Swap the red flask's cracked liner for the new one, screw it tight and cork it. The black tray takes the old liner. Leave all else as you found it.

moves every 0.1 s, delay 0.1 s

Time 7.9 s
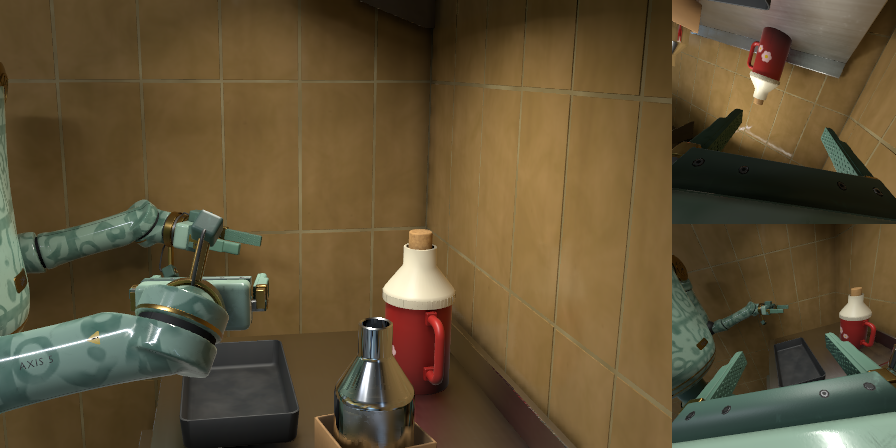C512 R464562452496510599600499504110e394565391 L460582581596513476523511597110e339584574

hold
B502497500
B508491501
L501500499 B514483502
R503501498 B520476502
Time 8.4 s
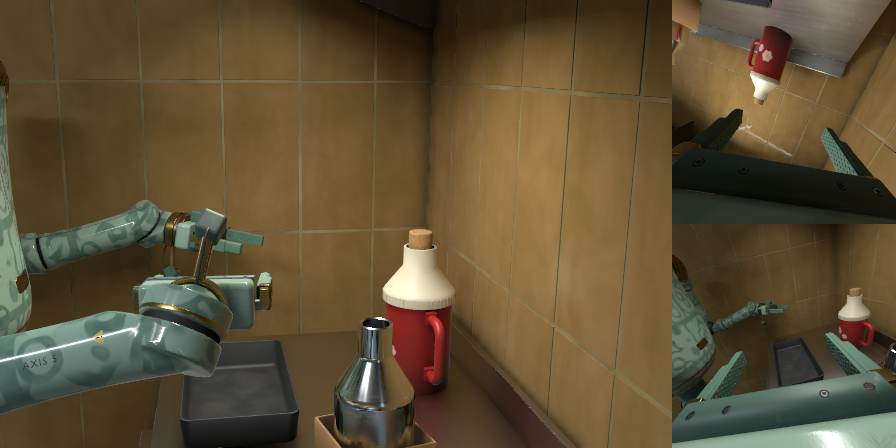C512 R467561450496510599600499504110e398565388 L464582579596513476523511597110e343584570

B525471503
B527468504
B527468503
B524471503
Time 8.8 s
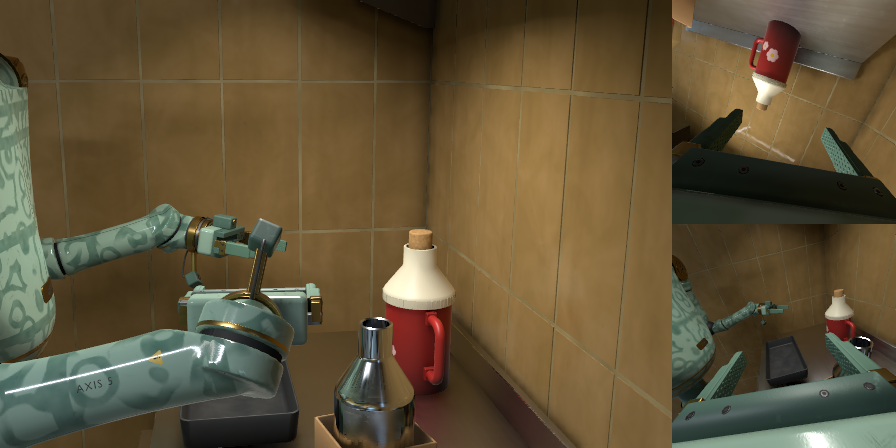C512 R480562441495510599600499505110e409565380 L475582570596513477522511597110e352584562

B520476502
B514484501
B507492501
hold
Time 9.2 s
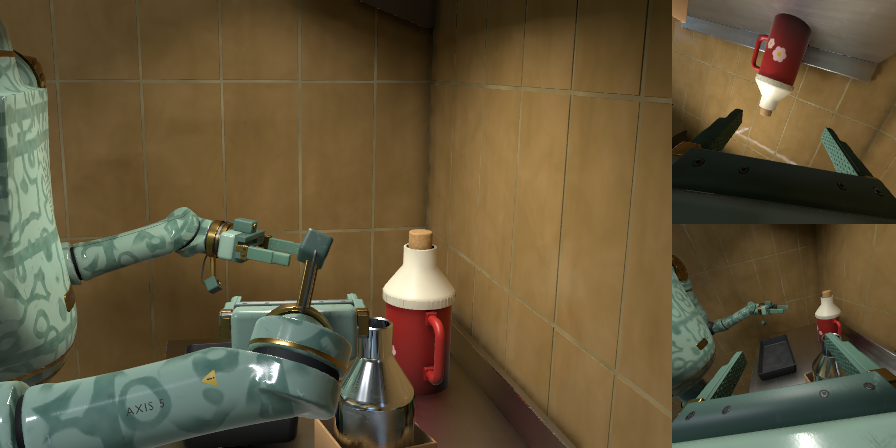C512 R490562434494510599600499506110e420565372 L484582563596514477521511597110e362584554

hold
hold
hold
hold
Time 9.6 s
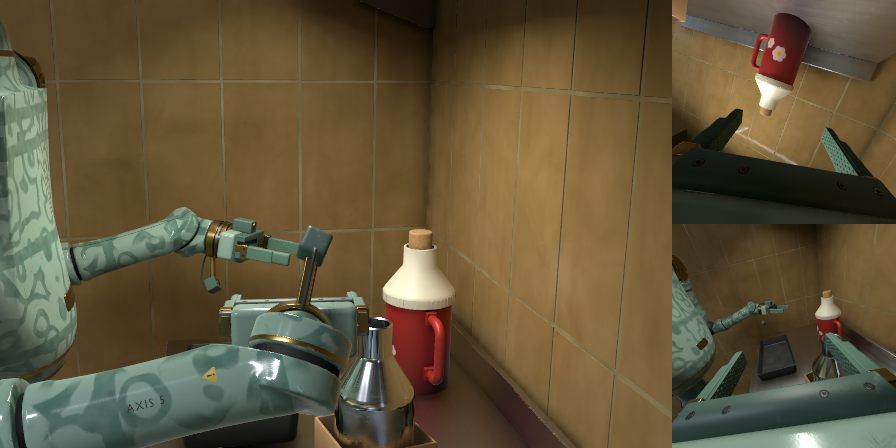C512 R489562434494510599600499506110e421565371 L484582563597513478521511597110e363584553

hold
hold
hold
hold
R500501500 L500501500e499501504
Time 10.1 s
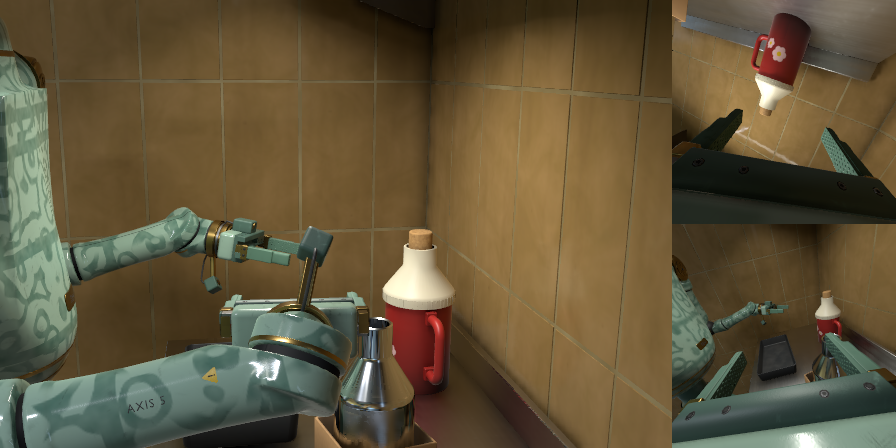C512 R489562434494510599600499506110e421565371 L484582563597513478521511597110e363584553

R500506500e500499492 L500507500e496503513
R500514500e501501486 L500514500e494508519
R500522500e501507487 L500521500e494513520
R500527500e501512489 L500526500e495515519
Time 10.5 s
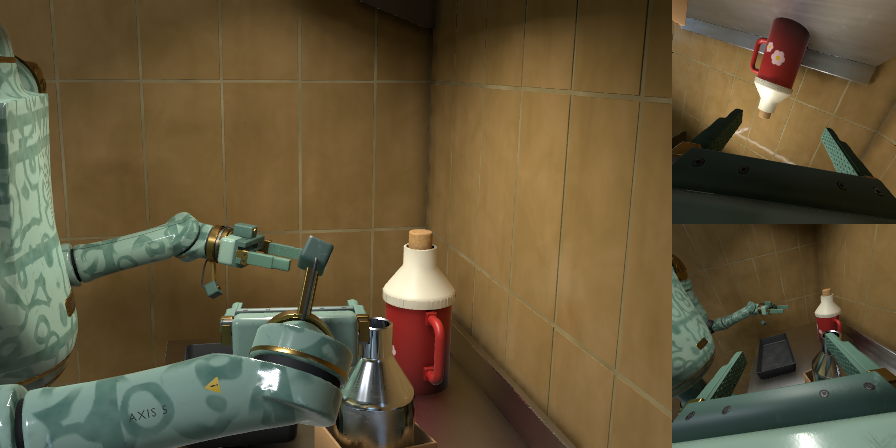C512 R489566434494510599600499506110e421566367 L484587563597513478521511597110e361588560

R500525500e501514492 L500525500e496516515
R499522500e501515494 L499523500e497516512
R499520500e501515494 L499520500e498516510
R500519500e501515494 L500519500e499516509
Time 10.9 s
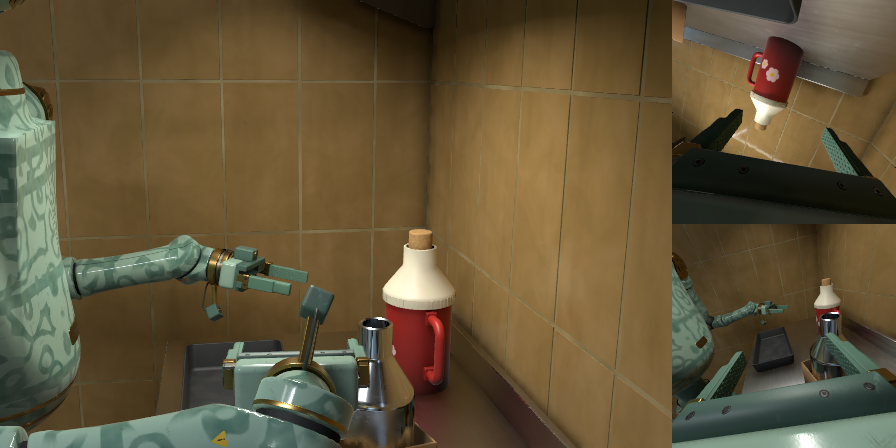C512 R490576434494510599600499506110e422571365 L484597563597513478521511597110e359593565

R500520500e502515495 L500520500e499516509
R499521500e501515495 L500520500e499516510
R499517500e501514494 L499517500e499516509
R500511500e502512493 L499511500e499516507
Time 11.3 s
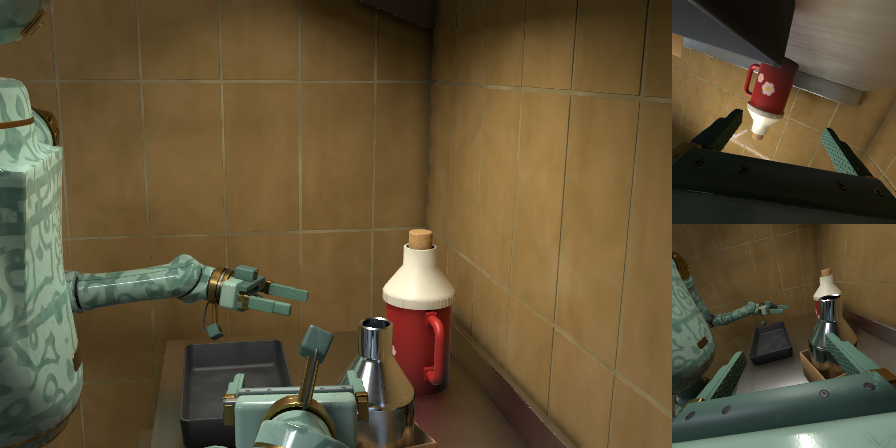C512 R489585434495510599600499506110e422577362 L484606563597514478521511597110e359600569

R500504499e502504494 Le500509505
hold
hold
hold
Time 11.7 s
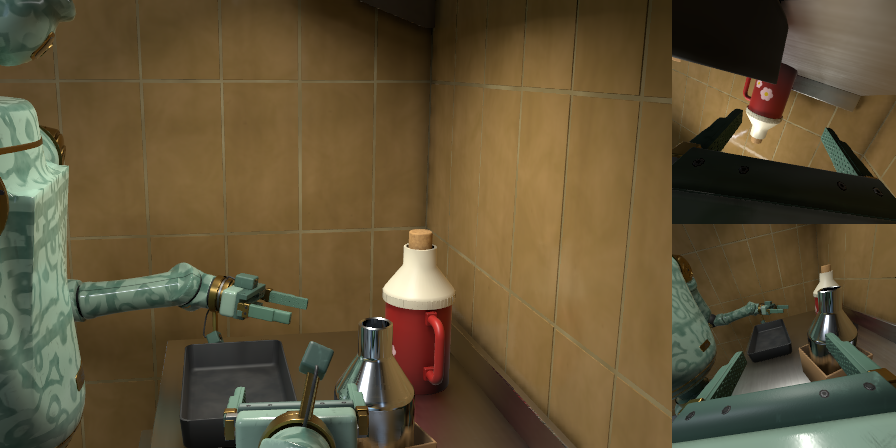C512 R489588434494510599600499506110e423580360 L484608563597513478521511597110e359604571

hold
L511495493506503497480
L522488484514506494500
L533482474523508490500
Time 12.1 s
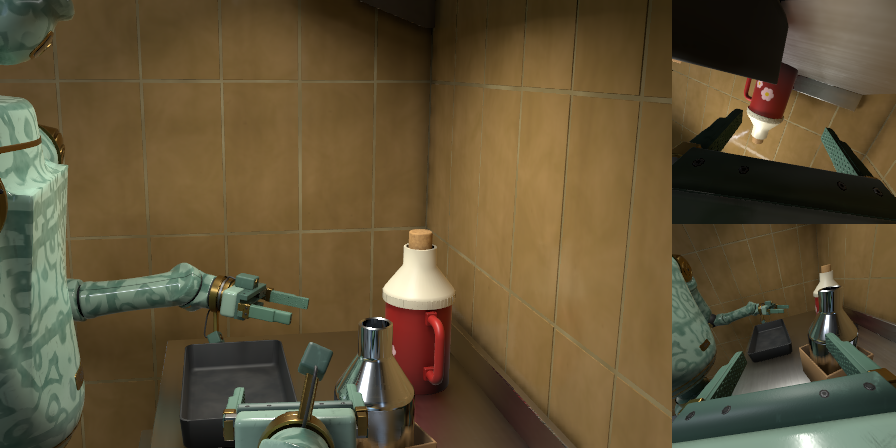C512 R489588434495510599600499506110e423580360 L487607561596512475524504597092e364605572

R500500500 L540477466529510487500
L541473462533512485500
L539471461536513484500
L536470460538513483500
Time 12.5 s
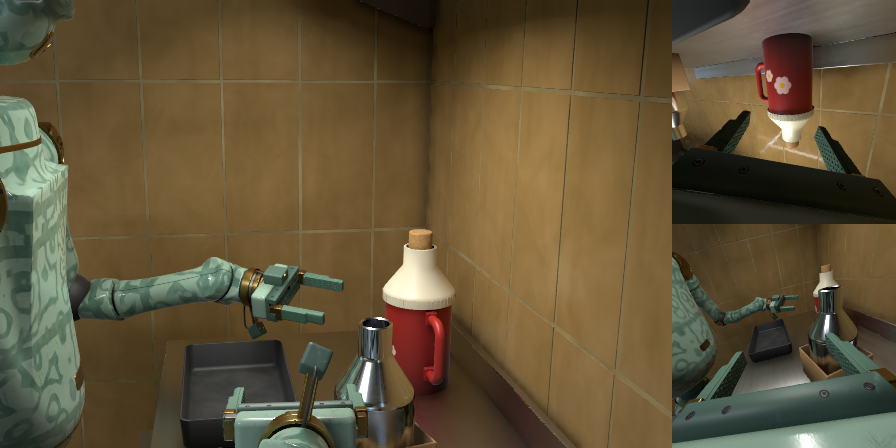C512 R489588434495510599600499506110e423580360 L504597546593506464535457583090e384604575

L533469458540513482500
L530469458542513480500
L528470459543513479500
L524472463543513479500
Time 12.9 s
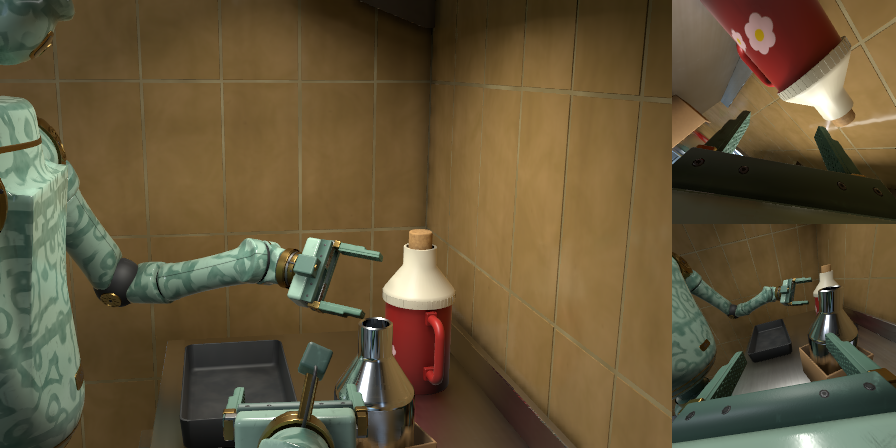C512 R489588434495510599600499506110e423580360 L517585530587505452529414543090e401598578

L520474465543513480500
L517477468543513480500
R500498500500501500460 L514479471543513479500
R502489503502504501460 L512480475543514479500
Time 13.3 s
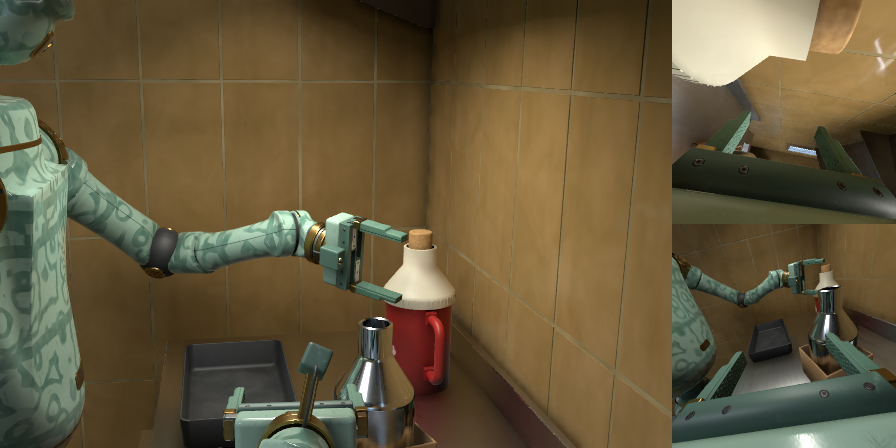C512 R489588434495510599600499506110e423580360 L526574515580513441500402478090e421584582

R505478507504509502460 L510483477543514480500
R511468513506514504480 L507485480543515480500
R517463518507517504500 L505486482543517480500
R521465523506517504500 L503488485542518481500
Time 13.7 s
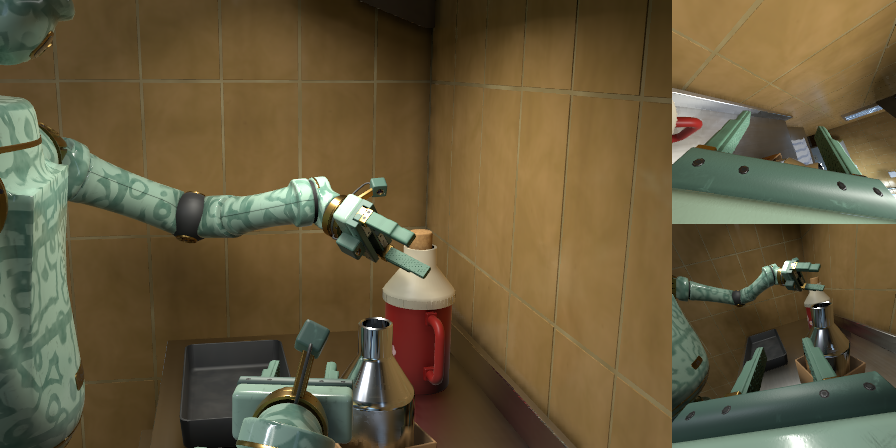C512 R492580437507505600600503493050e420581361 L531567505574528438463440429090e434566582

R524470526503515504500 L501490487541519482500
R527476530499512504500 L499492490541521483500
R528482534495508505500 L497493492541523483500
R528489536491504507500 L495494495540525484500
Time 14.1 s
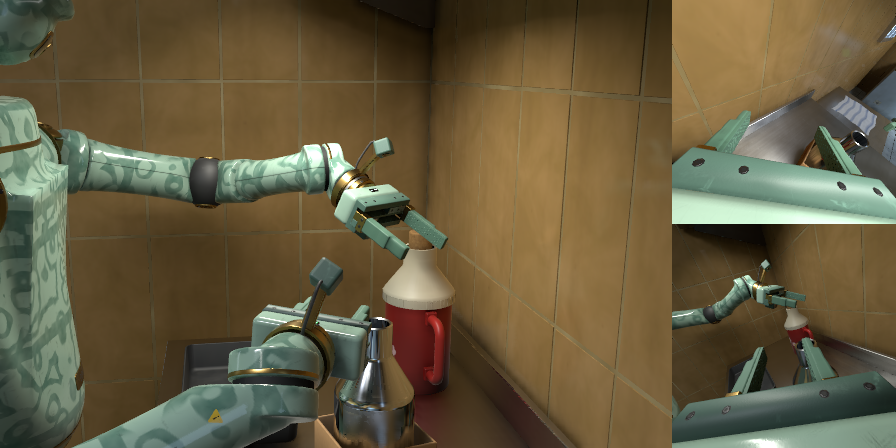C512 R503567449528503596596509472050e425582363 L532563499566546441432504427090e442550579

R529494537487502508500 L493496498539527486500
R529500538484500509500 L490497501537529487500
R528505540482498510500 L489497504536531488500
R528509541481497512500 L488499508536533489500
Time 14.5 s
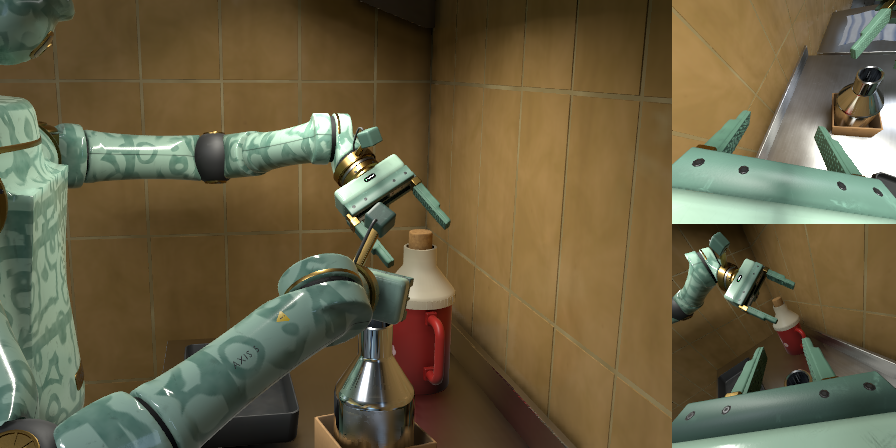C512 R515564465528522593594515468050e446572369 L529561498556564448418552475090e446539575

R527513540480497512500 L486499510534535490500
R526516539481498511500 L485499513532536492500
R524519538482500510500 L484498517531537493500
R522522537483503508500 L483498520530540495500
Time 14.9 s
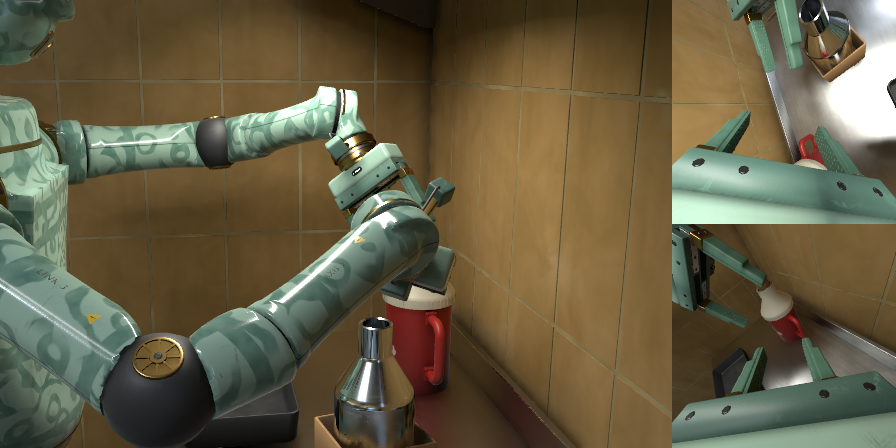C512 R527569482517550585592523468050e467562388 L524561503543581460433559546090e447532573

R520524536484506505500 L483497522528541496500
R517526533486510501500 L482497524525542498500
R515528530488512497500 L481496527523543499500
R511531527489515493500e501506530 L481496528521545500500
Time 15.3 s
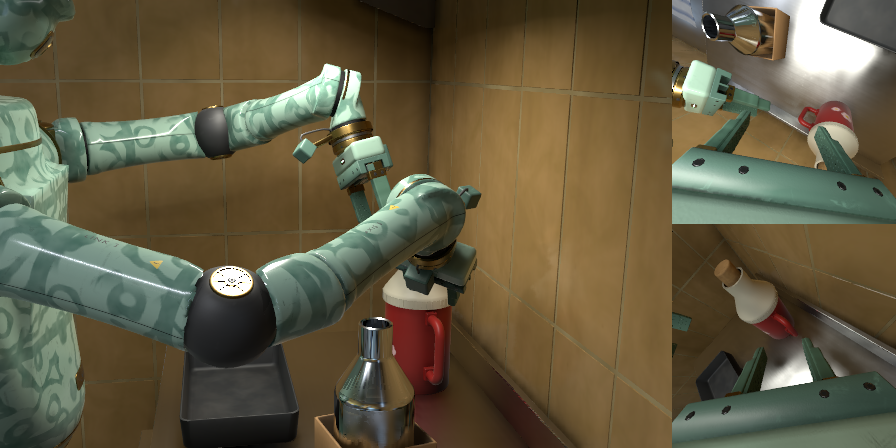C512 R536580498518569570587522456050e476555409 L516560512529592474482532593090e447528572

R507533523489516490500e498511525 L482495528519546502500
R500534519491514490500 L482494529517546503500
R495534516494510492500 L482493530515547504500
R491528511497506495500 L483493530513547505500
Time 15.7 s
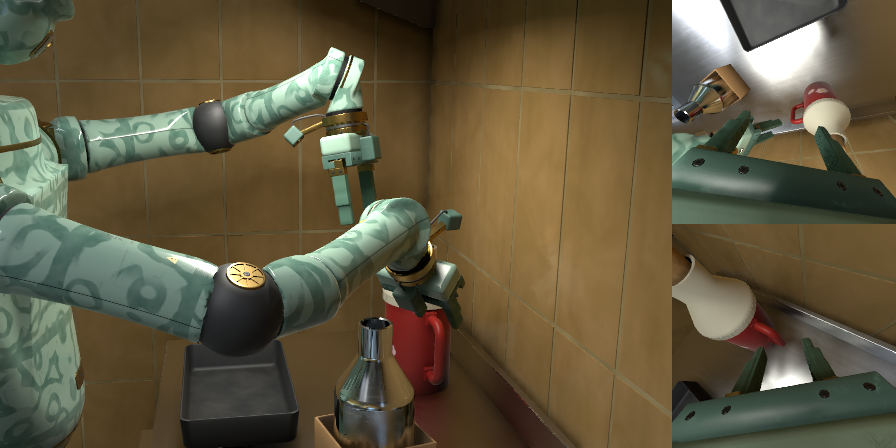C512 R539594508539575554577505437050e476559420 L509557525514598487548505588090e446526574

R491519506 L485493529511546505500
R494511501 L488494524508538505500
L491496517505527504500
R499501500 L495498509503514503500
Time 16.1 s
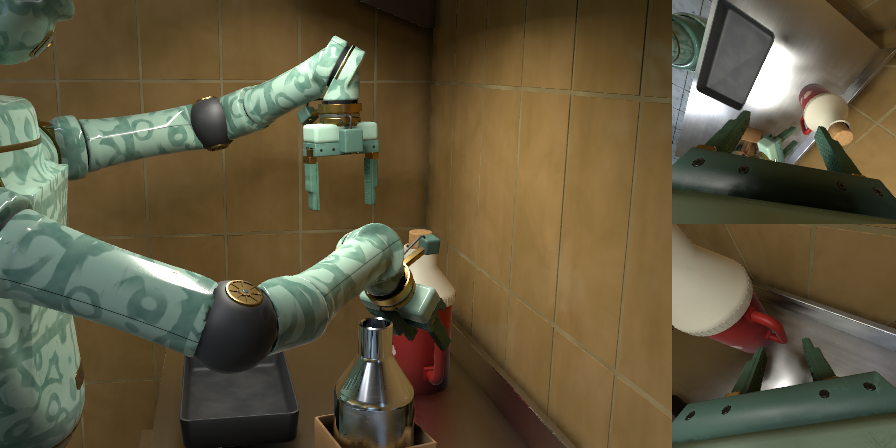C512 R536603512545574550574500433050e474564422 L503554537502600498592499540090e445525576

L498500503501504501500
hold
hold
hold
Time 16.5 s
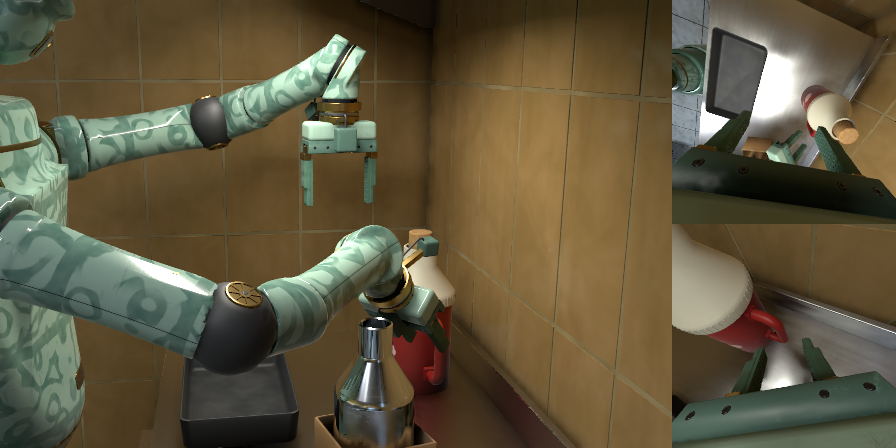C512 R536603512545574550574500433050e474564422 L501554539500600500596500528090e445525577

hold
R499499499 L499499499
hold
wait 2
R504507505
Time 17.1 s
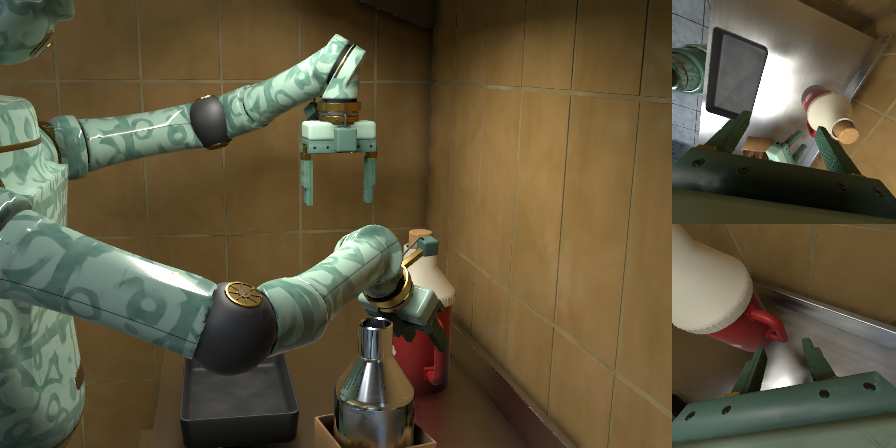C512 R536603511545574550574500433050e474564422 L501554539500600500596500528090e445524576

R509514509500500500484
R510517512
R510517512
R509516511
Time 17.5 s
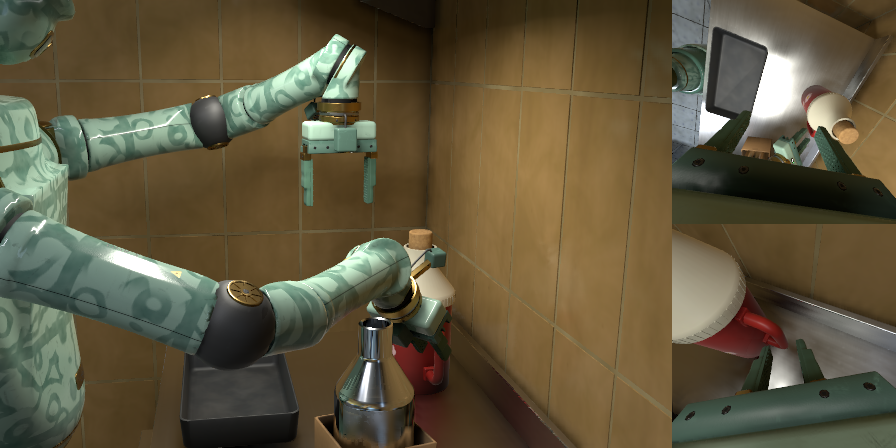C512 R540610516545574550574500433034e472565430 L501554539500600500596500528090e445524576

R508515510
R508512509
R506510507
R503505504
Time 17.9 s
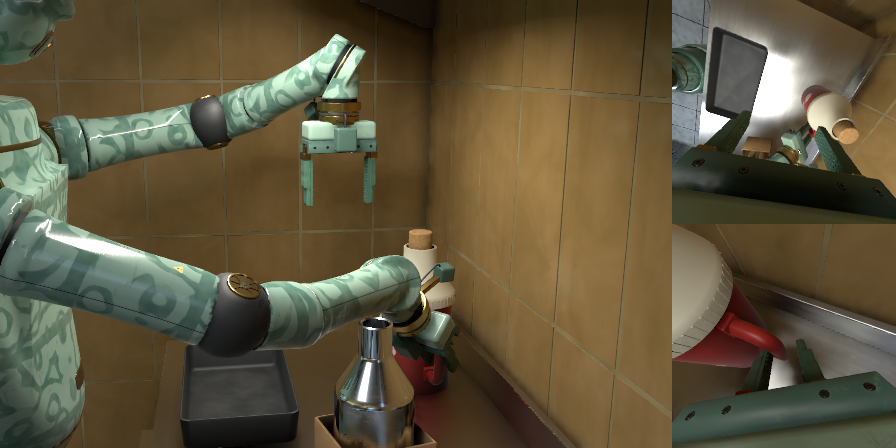C512 R543615519545574550574500433034e471566437 L501554539500600500596500528090e445524576

hold
hold
R499499500500500500466
hold
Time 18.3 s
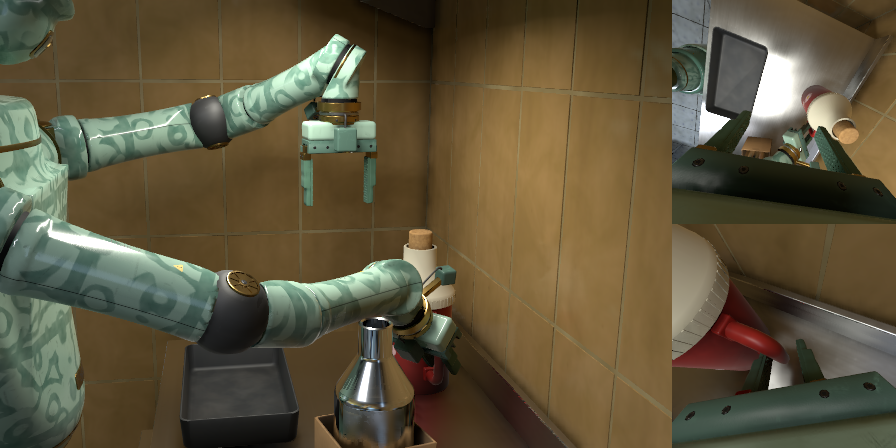C512 R544616520545574550574500433031e470566440 L501554539500600500596500528090e445524576

hold
hold
R498499499
R490498498
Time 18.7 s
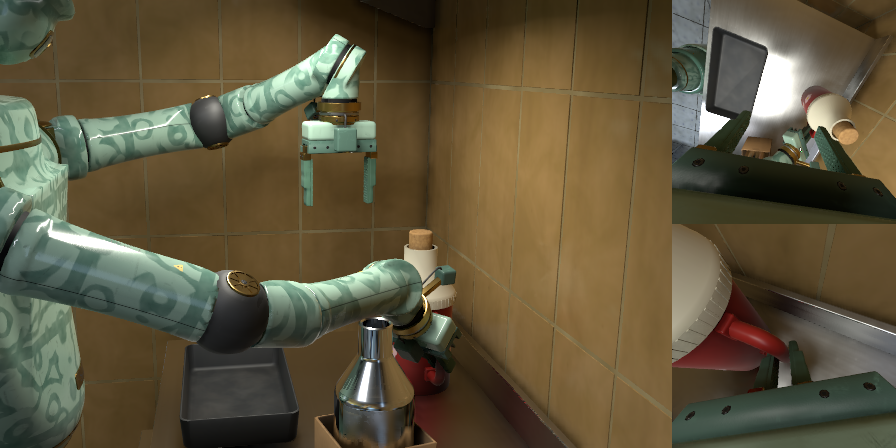C512 R544616520545574550574500433015e470566440 L501554539500600500596500528090e445524576

R481497498500499500500
R474497497
R471497497500498500500
R470498498
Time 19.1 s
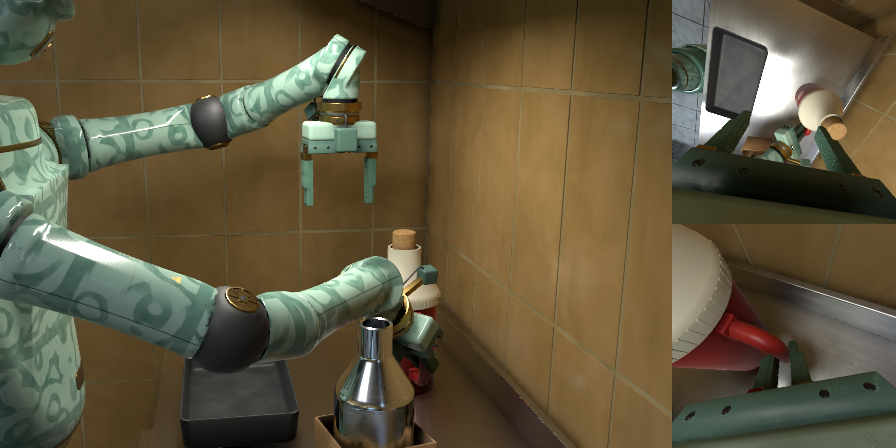C512 R534616519545575550575500433015e471569430 L501554539500600500596500528090e445524576

R470498498 L499500500
R470498497 L499508500
R470499497 L499517499
R471499498501498500500 L499523500
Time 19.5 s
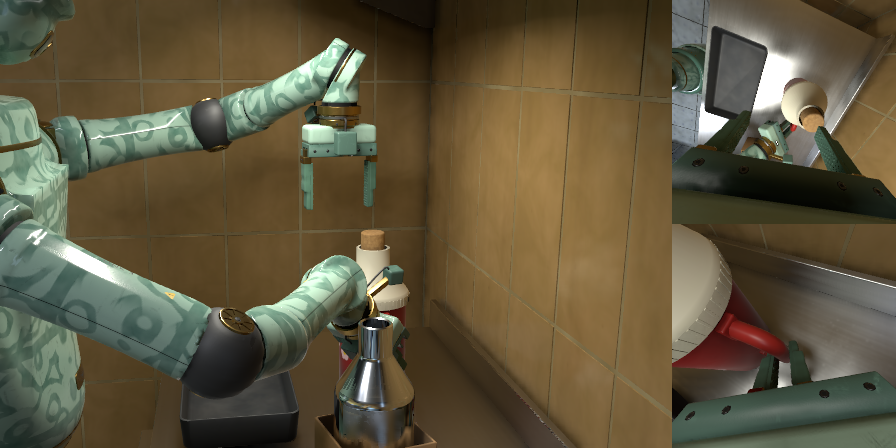C512 R523616518545575550575500434015e470571425 L501557539500600500596500528090e445526577

R471500498 L499525500
R475501498 L499520500
R481502498 L499513500
R489502499 L499506499
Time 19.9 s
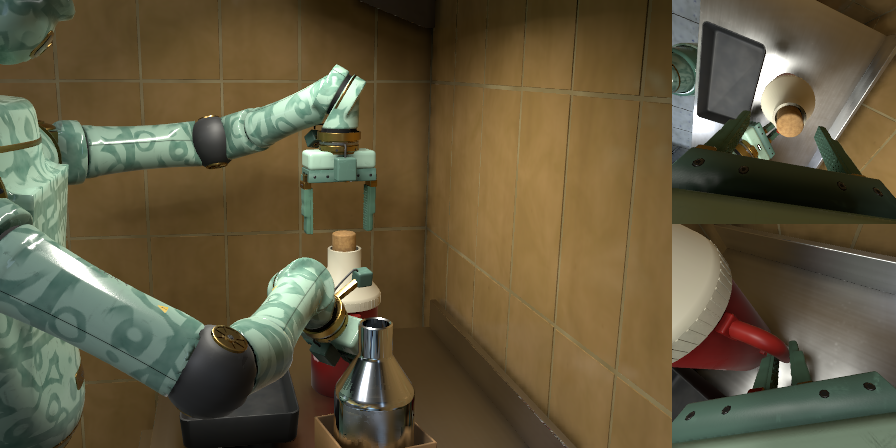C512 R512616517544574551576500435015e469574419 L501566539500600500596500528090e445533578

L499503500
R499502500499499500500
hold
hold
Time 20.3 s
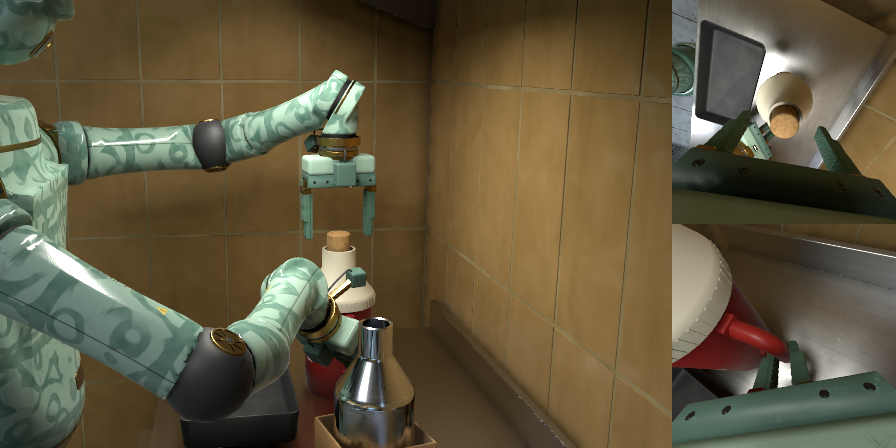C512 R510616517543574551576501435015e468575419 L501568539500600500596500528090e444535578

L501507499
L502516499501500500482
L501519499
L500518499
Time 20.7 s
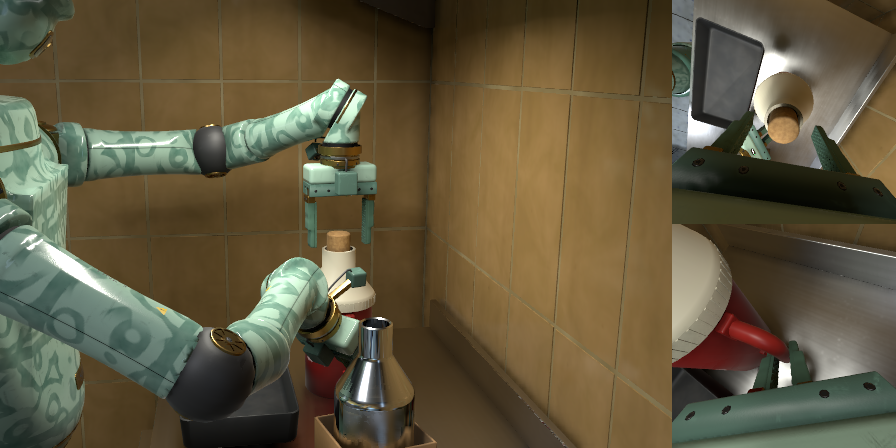C512 R510616517543574551576501435015e468575419 L502572539500600501596500528072e445537578

L499515500
L499511500
L499506500
L499501500500500500460
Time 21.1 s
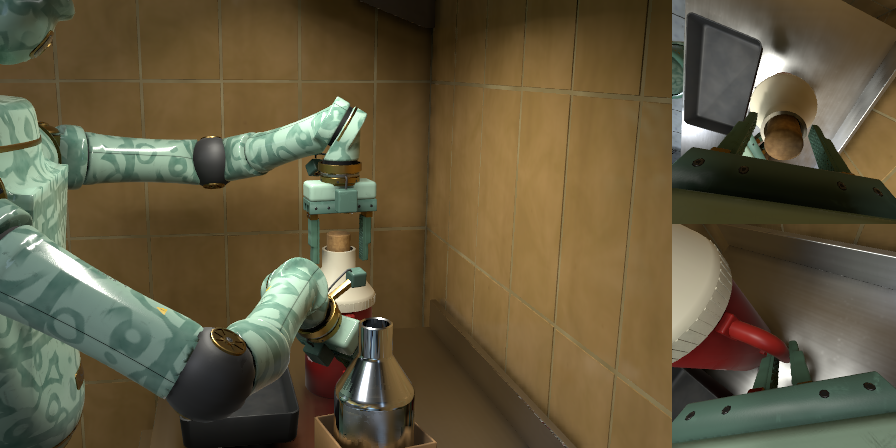C512 R510616517543574551576501435015e468575419 L502578538500600501596500528072e444542578

L499499500500500500460
L500499500500500500460
L500499500500500500490
L500500500500500500490
L500503500500500500490
L500506500500498500500
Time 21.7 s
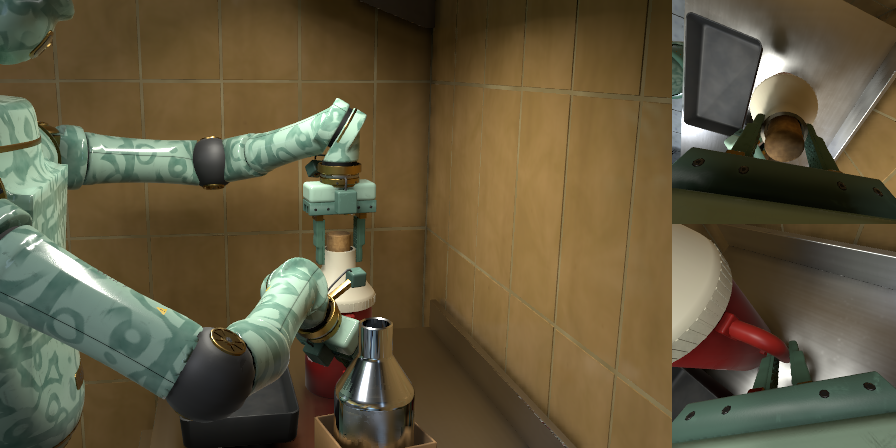C512 R510616517543574551576501435015e468575419 L502578539500600501596500528053e444543578

L500507500500487500500
L500507500500471500500
L501507501500454500500
L501507501500443500500
